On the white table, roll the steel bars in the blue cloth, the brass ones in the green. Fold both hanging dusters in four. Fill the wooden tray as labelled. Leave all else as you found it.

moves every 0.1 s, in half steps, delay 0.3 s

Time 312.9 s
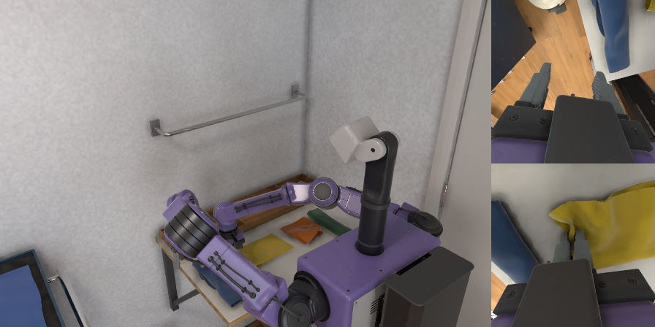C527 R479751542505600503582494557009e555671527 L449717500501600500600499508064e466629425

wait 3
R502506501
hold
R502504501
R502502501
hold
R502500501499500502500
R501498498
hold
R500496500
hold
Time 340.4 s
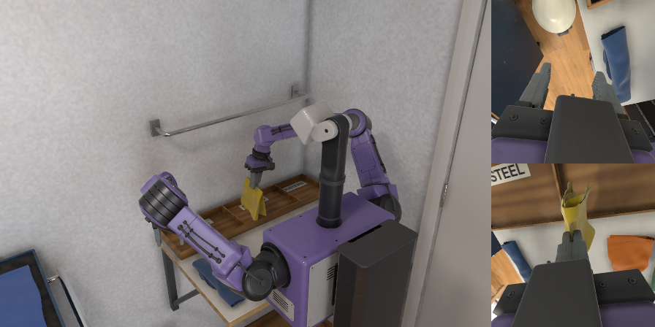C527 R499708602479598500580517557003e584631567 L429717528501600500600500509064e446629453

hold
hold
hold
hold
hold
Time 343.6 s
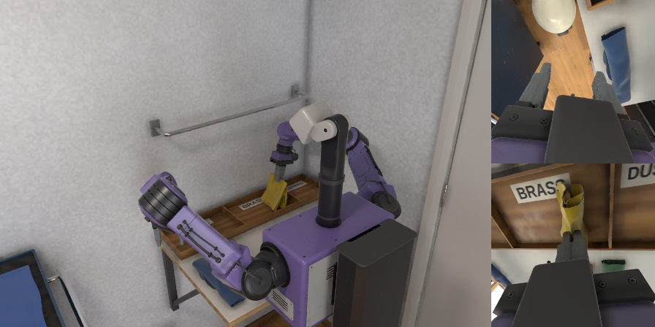C527 R532725646481597486580523556003e589657586 L429717529501600500600499509064e446629453

R576530552512500484500
R570532550512500484500
R567534547512500484500
R561536543511500483500
R556538539511500483500
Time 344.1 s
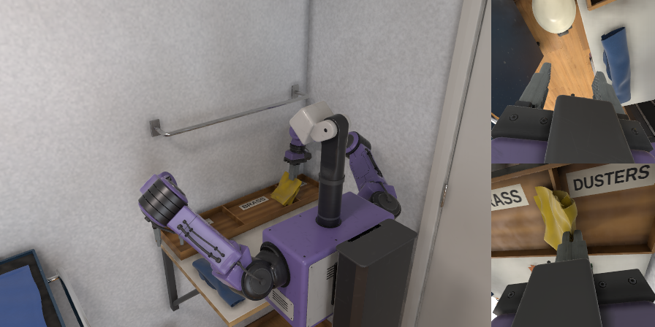C527 R546730656488599492581514557003e591661588 L429717529501600500600499509064e446629453

R551538535511500483500
R545536533512500484500
R543536529512500484500
R539536528512500484500
R534534524511500486500
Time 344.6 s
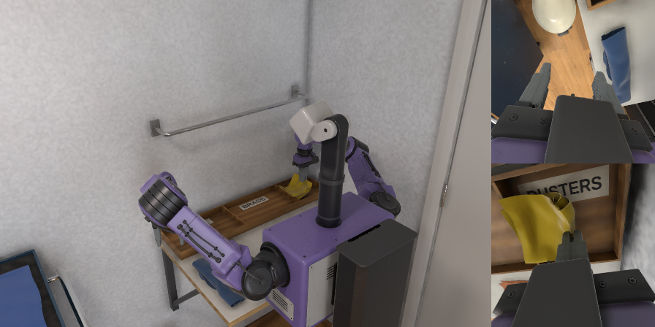C527 R559738665500600499582500557003e590667589 L429717529501600500600500509064e446629453

R525524517509500489500
hold
hold
R500500500
hold
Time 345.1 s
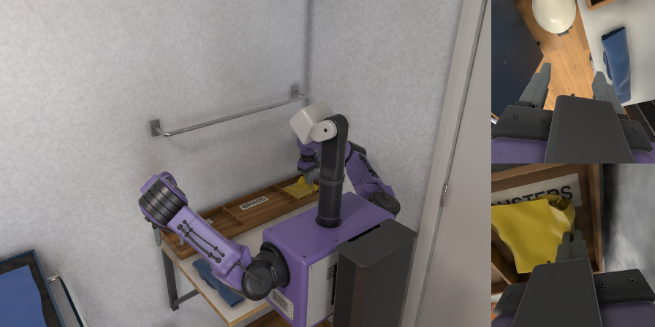C527 R566745670509599507581488557003e589670589 L429717529501600500600499509064e446629453

hold
R502510501
R506520502
R506520502
hold
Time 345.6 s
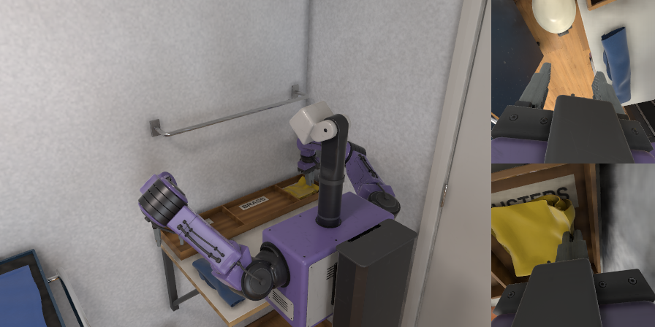C527 R566745670510599507581488557003e588670589 L429717529501600500600499509064e446629453

hold
hold
R500500500500500500500
hold
hold
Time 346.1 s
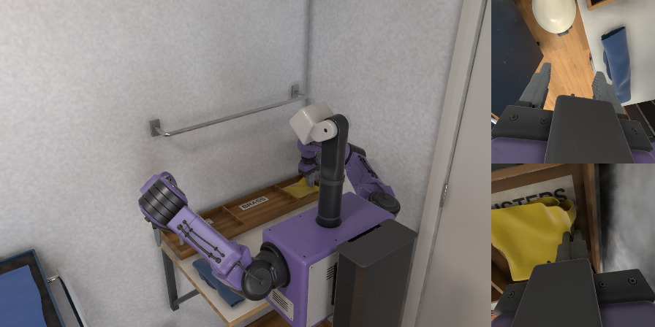C527 R567747670510599508581487557003e588671590 L429717528501600500600499509064e446629453

R500502500
R500500500
hold
hold
hold
R500500500500500500514
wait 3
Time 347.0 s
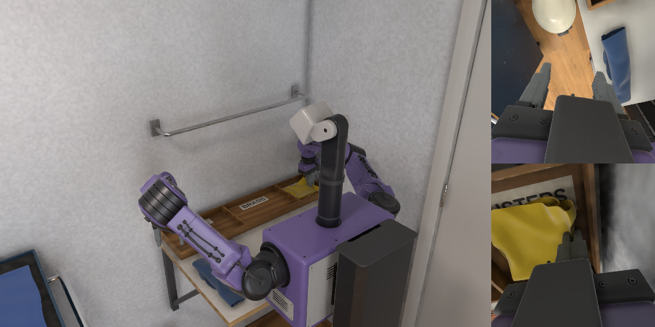C527 R567747670510599508582488557006e588671590 L429717528501600500600499509064e446629453

hold
R500492500
R500480500
R500466500498500499500
R501456498
R501452496
R501452493
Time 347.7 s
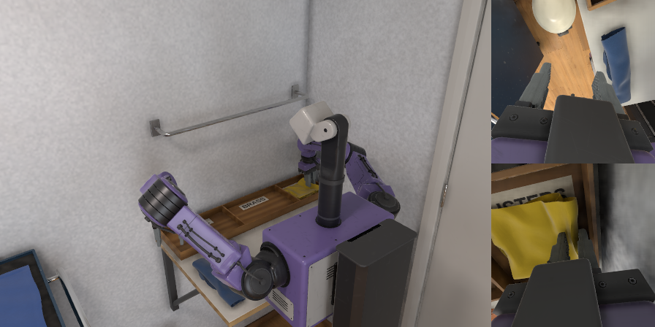C527 R567744671510599507581488557017e589670589 L429717529501600500600499509064e446629453

R499462494
R498476496
hold
hold
hold
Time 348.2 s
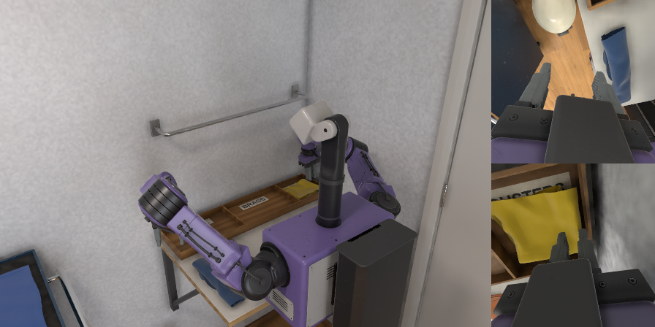C527 R567736670510599507581487557017e589665589 L429717528501600500600499509064e446629453

hold
R495488473498500503517
R491478447496500505500
R485470422497500508500
R484472411497498508500
R481480404494498508500
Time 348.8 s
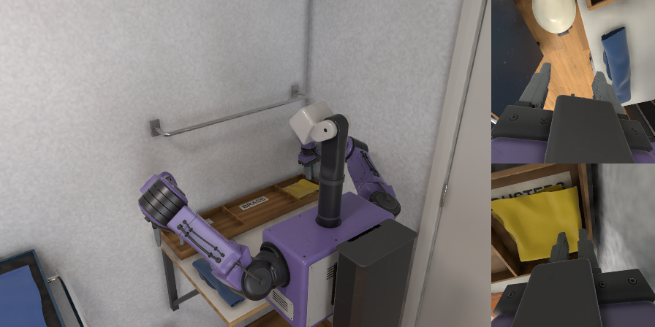C527 R566734667509599506582489557034e592661587 L429717529501600500600499509064e446629453

R481490398494500508500e554442466
R477498393491500508500
R478502386492500507500
R475502379491500508500
R476502372493500509500
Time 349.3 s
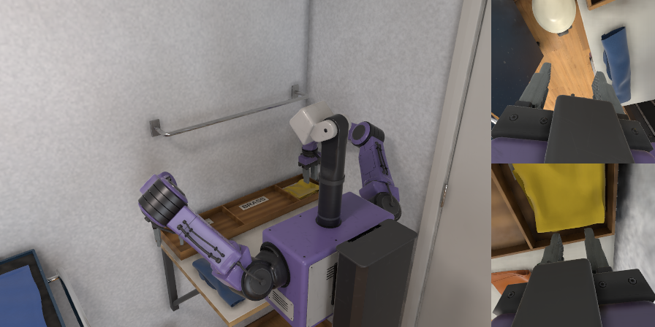C527 R562731649505600504582494557034e603646580 L429717528501600500600499509064e446629453

R478504369491500511500
R483506370491500511500e548468461
R491512376490500510500e547478466
R496516385490500510500e546486470
R502522397491500508500e541492474
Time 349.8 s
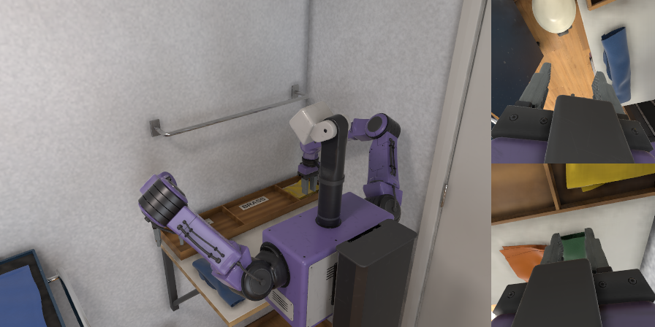C527 R558731624498600499582502558034e613636571 L429717528501600500600499509064e446629453

R503526408493500509500
R506528418494500508500
R507526429494500508500
R505518451
hold
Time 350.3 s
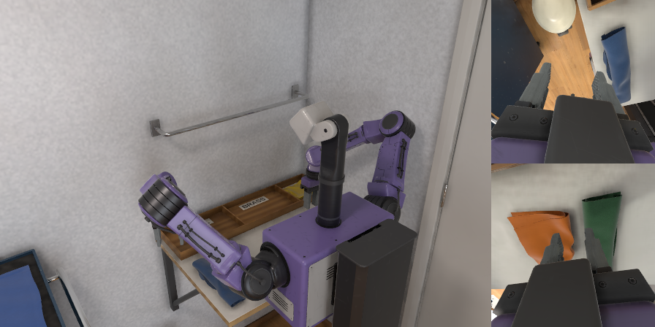C527 R557736600491599494581511557034e621634566 L429717528501600500600499509064e446629453

hold
hold
hold
R502508501
R503518502
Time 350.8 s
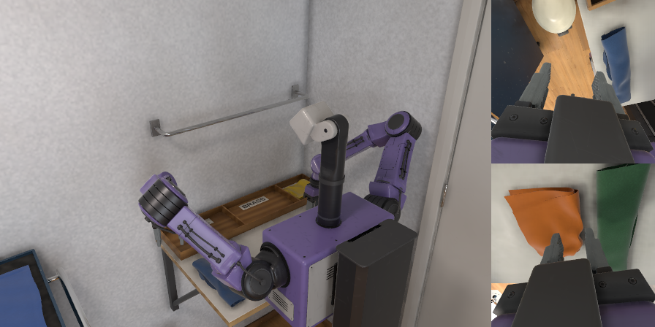C527 R558738594488599492581514557034e623634565 L429717529501600500600499509064e446629453

R505526504
R505532504
R503534502
R502536501e492516519
R500536500
R500536500
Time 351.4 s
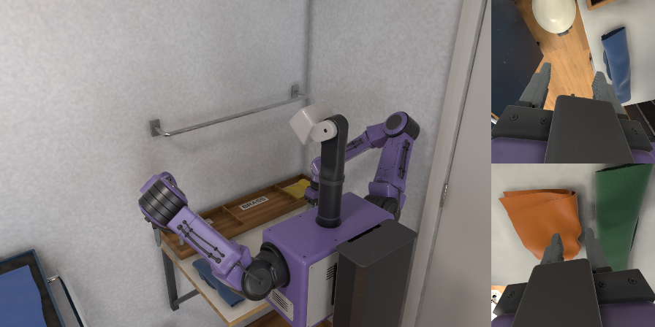C527 R559743595489599492581514557034e621635567 L429717529501600500600500509064e446629453

R500532500
R500526500
R500516500
hold
hold
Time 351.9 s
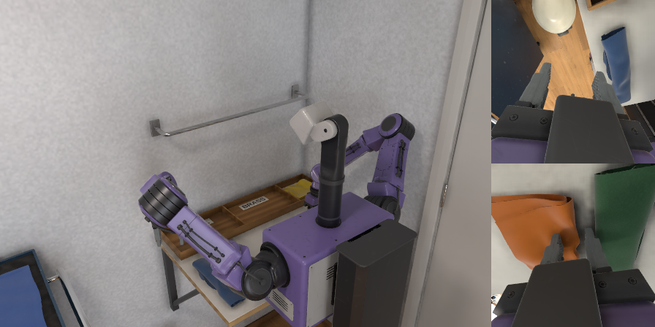C527 R559750595489599492581514557034e619638571 L429717529501600500600500509064e446629453

hold
R501504498501500498500
R500504500504500495500
R500504500503500492500
R500504500503500492500
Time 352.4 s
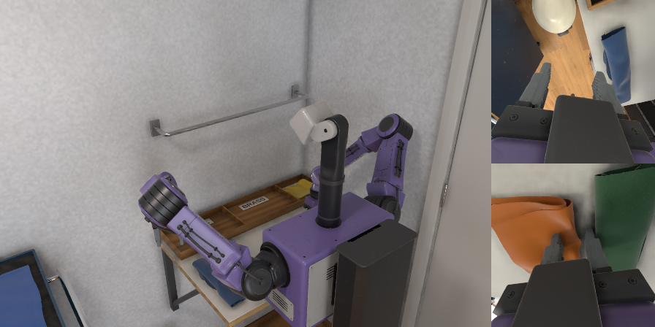C527 R559751595489599493581513557034e619638571 L429717528501600500600499509064e446629453

hold
hold
R501502498501500498500
hold
hold
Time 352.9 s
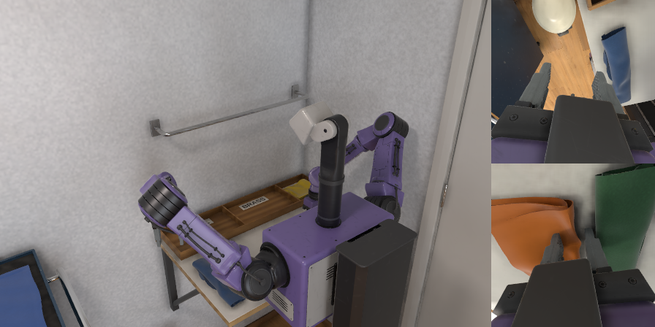C527 R559751595493600495582509557034e615636571 L429717528501600500600499509064e446629453

R500502500
R500502500500500500497
R498502499500500500496
R497502498
R497502498500500500497
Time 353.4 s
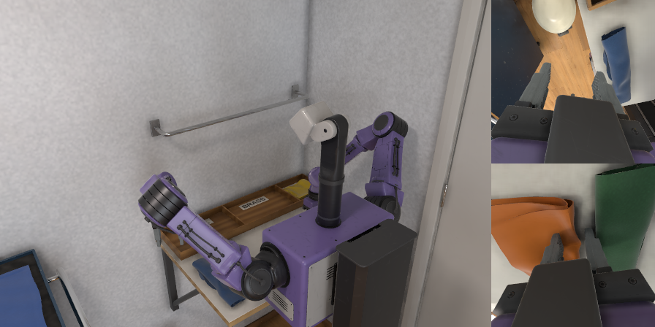C527 R559751595493600495582508557033e614636571 L429717528501600500600499509064e446629453

R495502496
R495502496500500500497
R495502496
R495502496500500500497
R495502496
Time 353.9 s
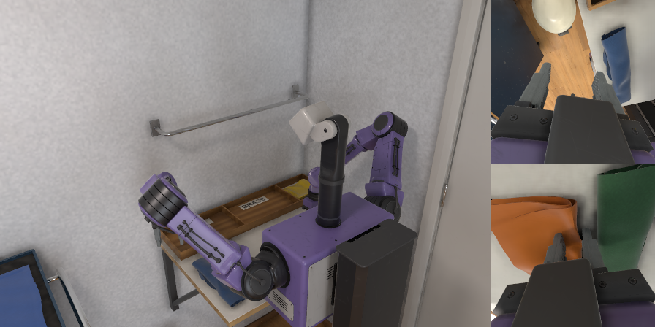C527 R558751594493600495582509557025e614636571 L429717528501600500600499509064e446629453

R497504498500500500497
hold
R501504498500500500497
hold
R503504500500500500497
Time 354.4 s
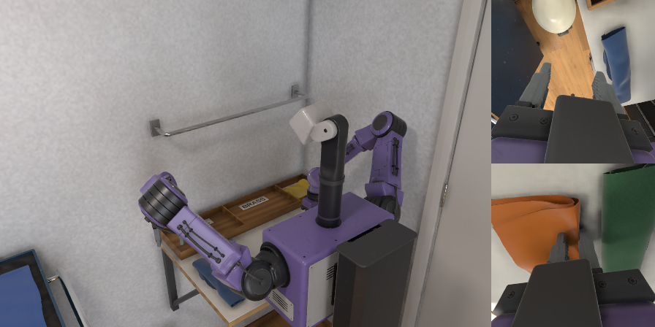C527 R557751594492600495582509557017e613636571 L429717528501600500600499509064e446629453

hold
R502504501500500497497
hold
R500504500500500497497
R500504500500500500493
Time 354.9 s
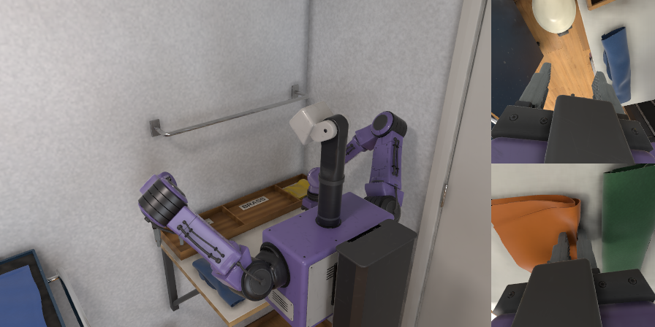C527 R557751594492600495582509557013e613636571 L429717528501600500600499509064e446629453

R500504500500500500494
hold
R503504500
hold
hold
hold
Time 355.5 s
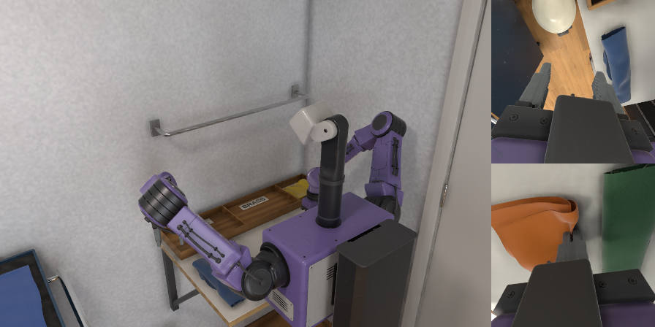C527 R557751594493600495582509557002e613636571 L429717528501600500600499509064e446629453

R502502501
R500492500
R498480499499500502500
R498470499e521494489
R496464499e525494487
R497464500e521494486
R496466499499500502500e517494485
R497476500
hold
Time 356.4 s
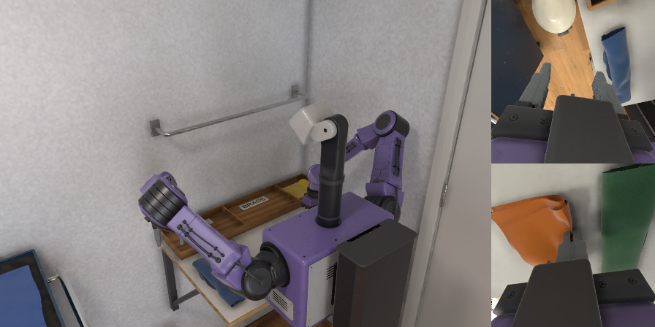C527 R557745594492600494582510557002e616634568 L429717528501600500600499509064e446629453

R500496500
hold
hold
R495498503500490500500
R489498507503480500500
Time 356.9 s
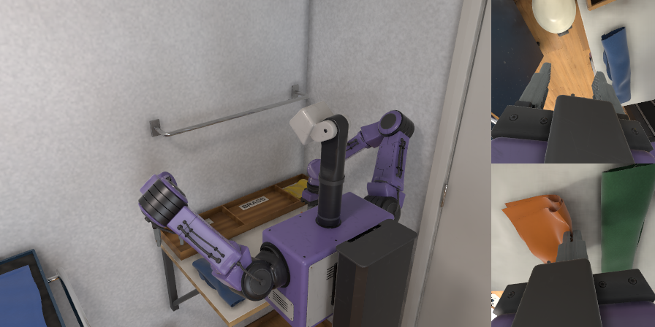C527 R556742594491599494582511557002e618634567 L429717529501600500600499509064e446629453

R484498510503472500500
R482498514504468501500
R480496515504468501500
R480496515504466501500
R480496515504466501500
R480496515504464501500
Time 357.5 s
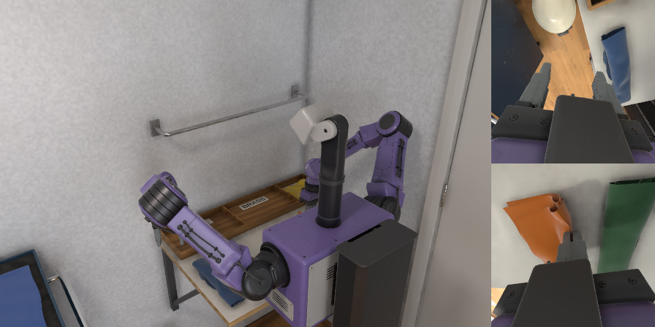C527 R554742596492600494572510569002e617636569 L429717529501600500600500509064e446629453

R478494516504462501500
R476494517503462500500e495520519
R476494517503460500500
R475492519503460500500
R474492520504458501500
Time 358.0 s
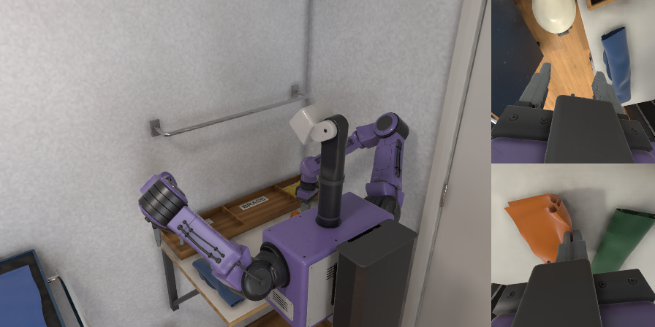C527 R549741599494600495549507587002e615638572 L429717528501600500600500509064e446629453

R471490521504458501500
R469490524506456499500
R465490528506454499500
R460488535506452499500
R457486542503452500500
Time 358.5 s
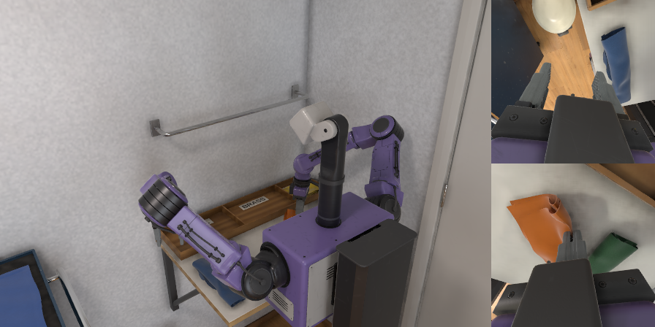C527 R543739603495600496522505597002e612642576 L429717528500600500600500509064e446629453

R457486545503454500500
R459488546503458500500
R463492547503466500500e467524520
R467494545503476500500e468524518
R471496543502484501500
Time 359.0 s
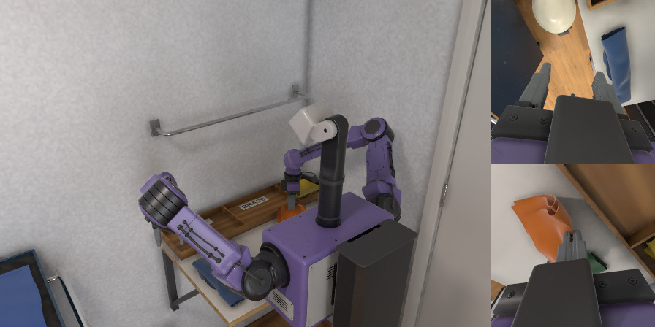C527 R536737611497600497491503600002e605646580 L429717528500600500600500509064e446629453

R476496540502488501500
R480496538502490501500
R482496536502492501500
R483498535502492501500
R487500533
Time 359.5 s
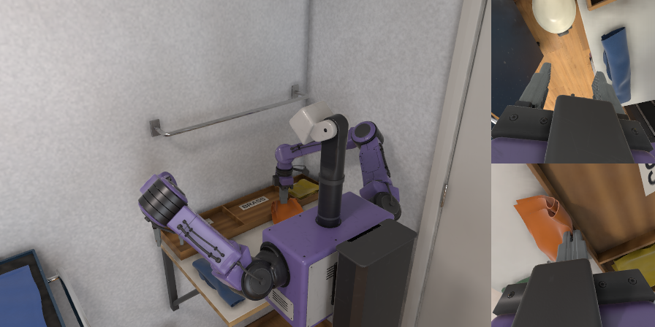C527 R529736620497600498475502597002e598650583 L429717529500600500600500509064e446629453

R490500523
R496500512500498500500
hold
hold
hold
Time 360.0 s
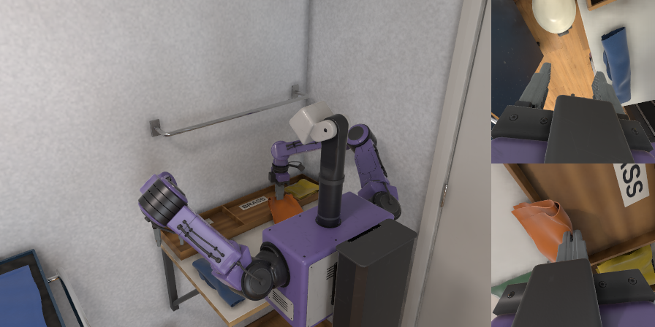C527 R526736626497600498471501596002e594652584 L429717529501600500600500509064e446629453

R496502515500504500500
R494502531500510500500
R491504544499514502500
R490504548499516502500
R495504549499518502500
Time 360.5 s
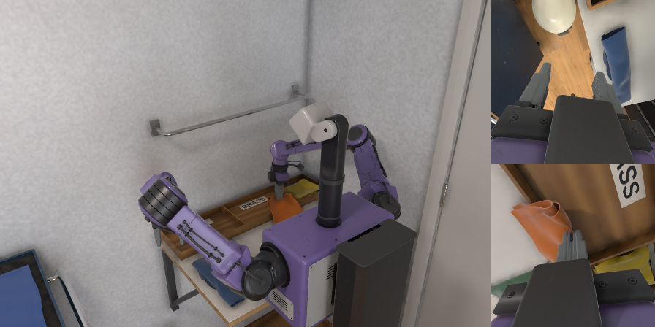C527 R526736629497600498474502596002e593653585 L429717528500600500600500509064e446629453

R499502547499518502500
R503502545499522502500
R507502546499526502500
R511500547499532502500
R517500549497536500500
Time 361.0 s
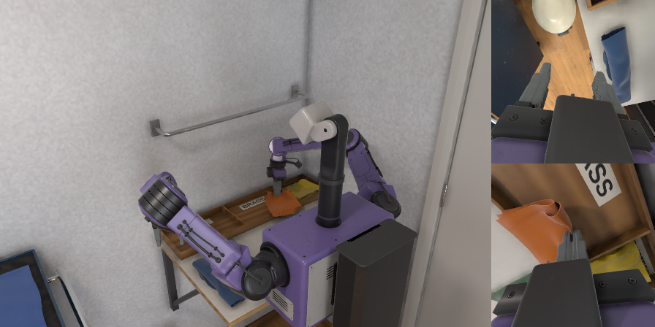C527 R525736639496600496487503599002e587658586 L429717528500600500600500509064e446629453

R522500550496540502500
R526500548496542502500
R532500543496542502500
R537498537497544500500
R542498533496546499500
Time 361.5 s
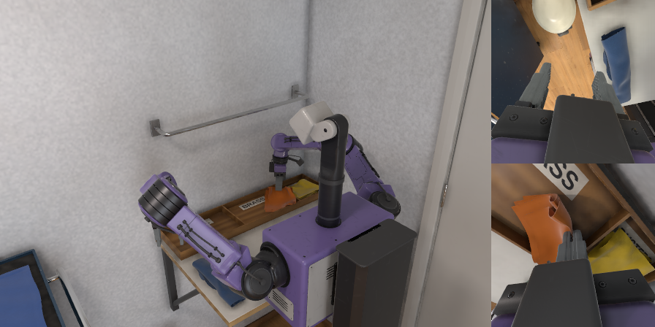C527 R529737649494600495514506599002e583663587 L429717529501600500600500509064e446629453

R544498532497548498500
R542498531497546498500
R541498529498544496500
R541498529498542496500
R540498526501540496500
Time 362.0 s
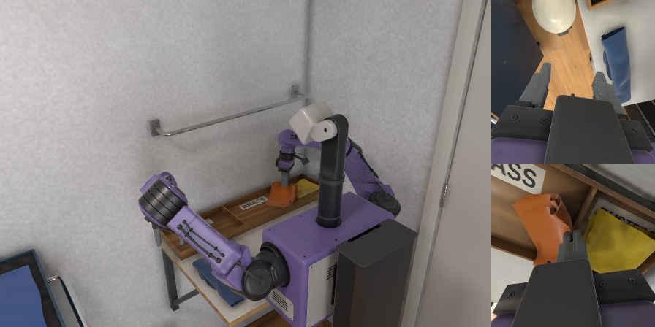C527 R537736655493600495542508590002e584666588 L429717528501600500600499509064e446629453

R541500525501536496500
R541498522502532494500
R542498521502530494500
R541498519503528492500
R538500517503526492500
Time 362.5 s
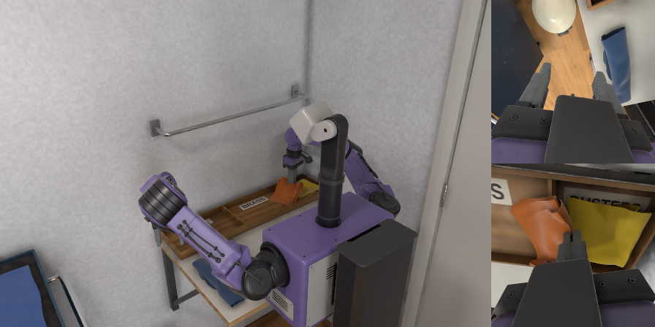C527 R546736661495600497567506574002e585667588 L429717528501600500600499509064e446629453

R534500514502522494500
R525500510501516496500
R513500505501508498500
hold
hold
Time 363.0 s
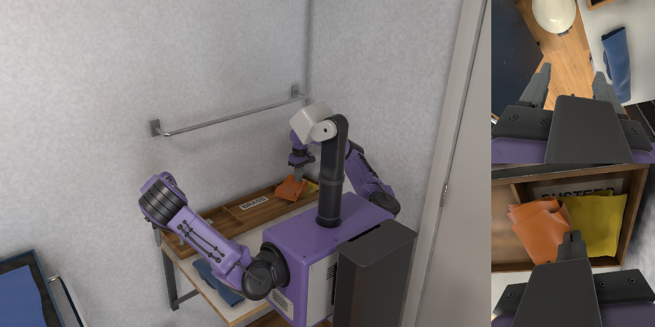C527 R553736664499600499579502562002e586668589 L429717528501600500600499509064e446629453

hold
hold
hold
hold
hold
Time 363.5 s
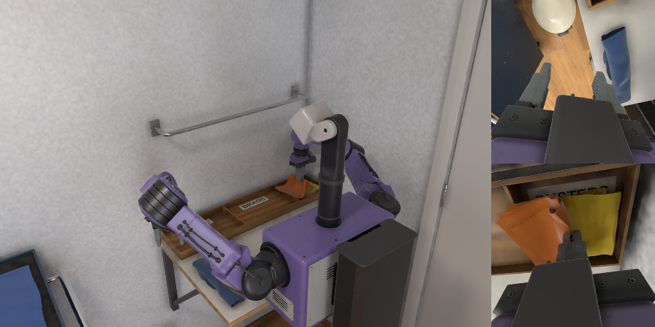C527 R553736664499600499579502562002e586667589 L429717528501600500600499509064e446629453

hold
R509500505501502498500
R518500509502504497500
R526502515504506495500
R528504517504508495500
R528504517505508494500
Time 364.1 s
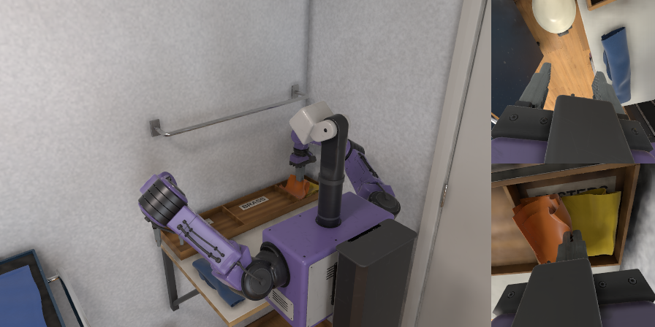C527 R555736665500600500579500561002e586667589 L429717528501600500600499509064e446629453

R529506515505508494500
R530508516506506492500
R532512518506506492500
R529516515506504492500e506514505
R524520514506504492500
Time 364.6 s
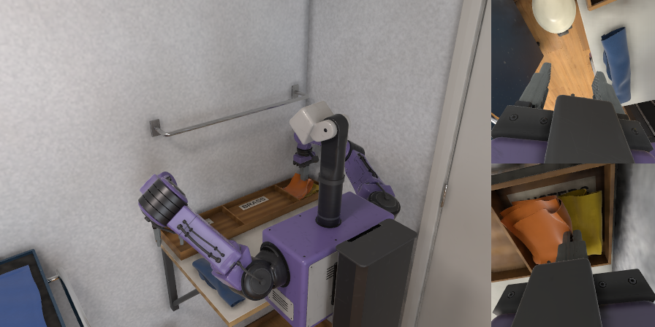C527 R560737668504600503582496557002e587669589 L429717528501600500600499509064e446629453

R520520510506502492500
R517518508505502494500
R512512504
hold
hold
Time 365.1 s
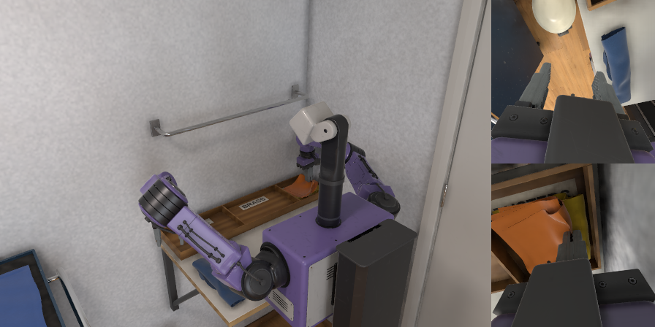C527 R565741671509599507583488554002e588671590 L429717529501600500600499509064e446630453

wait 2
R498506499
R498514499
R497520498
R498520499
R498514499
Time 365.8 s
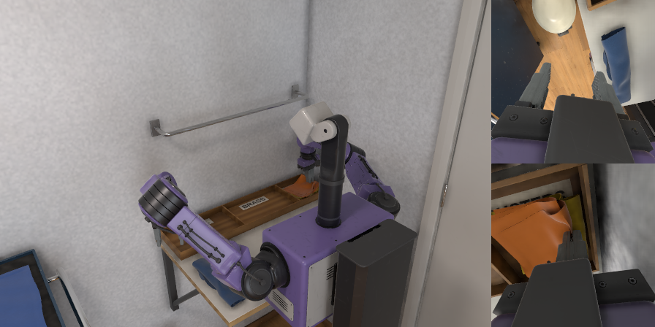C527 R566743671510599507583488554002e588672590 L429717528501600500600499509064e446630453

hold
hold
hold
R500500500500500500516
hold
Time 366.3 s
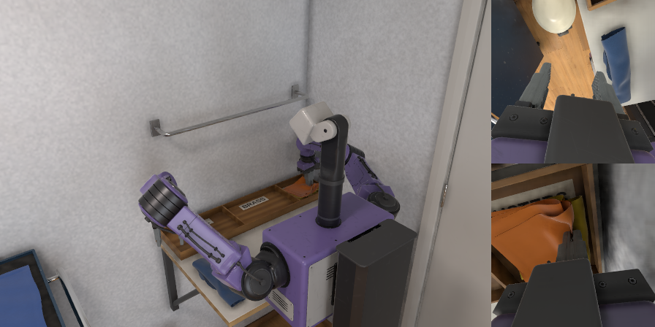C527 R565745671510599507583488554002e588673590 L429717528501600500600499509064e446630453

hold
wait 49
R500496500
R502484501
R503468502
R506456499
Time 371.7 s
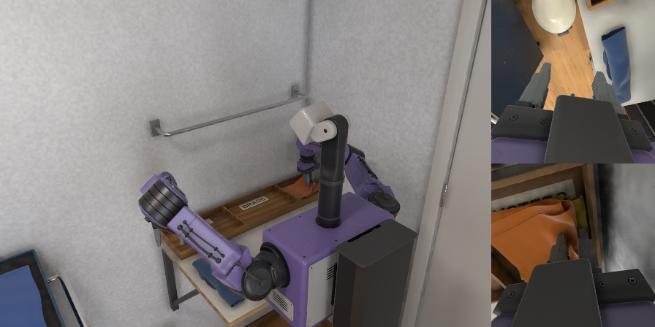C527 R565745671510599507583488554018e587673590 L429717528501600500600499509064e446630453

R505450494
R505450487
R504452482
R503466487
hold
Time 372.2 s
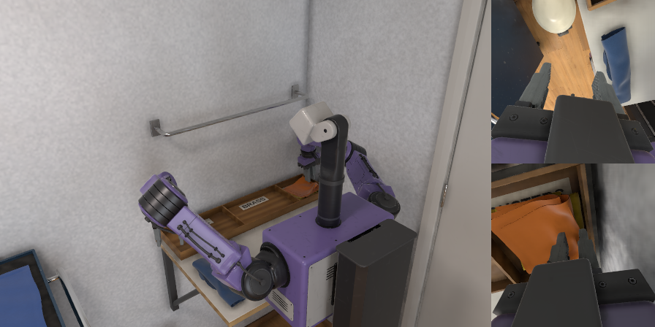C527 R566736670510599507583488554018e589668589 L429717529501600500600499509064e446630453

hold
hold
R500500500
hold
R503500492
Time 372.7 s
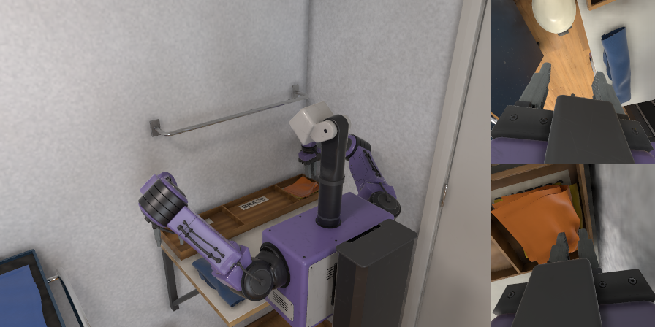C527 R567733669510599507583488554018e591663588 L429717529501600500600499509064e446630453

R506502482499498502500
R511506473496496505500
R516510467495494506500
R516518467495496506500
R516524470495496506500
R511532476
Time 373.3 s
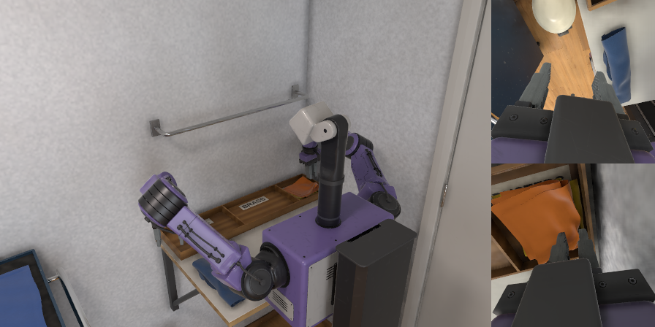C527 R568734665508600506583490556018e596660587 L429717528501600500600499509064e446630453

R508538483495498503500e524512501
R505538491e512516504
R502536494
R501526498
R500516500
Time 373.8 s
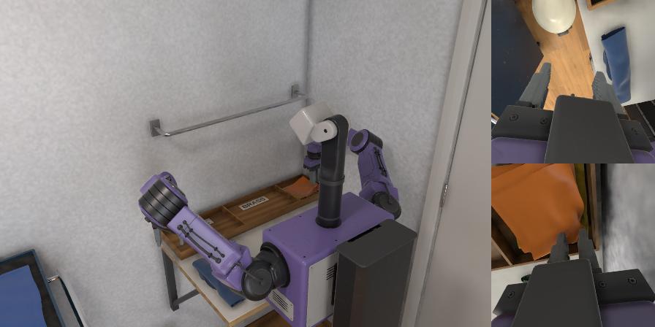C527 R570740661505600503582495557018e602659587 L429717528501600500600499509064e446629453

R500506500
hold
hold
hold
hold
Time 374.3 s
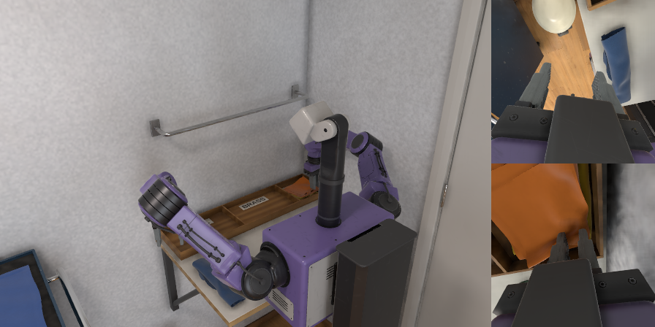C527 R570744661504600503582495557018e601661587 L429717528501600500600499509064e446629453

R500504500
R500508500
R500510500
R500512500
R500512500
R500512500
R500512500
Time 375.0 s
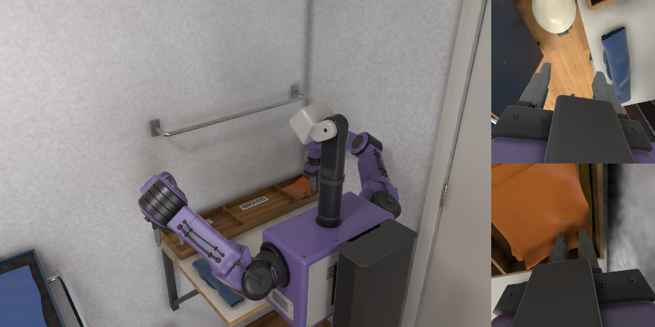C527 R571745661504600502582495557018e601662588 L429717528501600500600499509064e446629453

R500512500
hold
R500504500500500500497
R500502500500500500509
hold
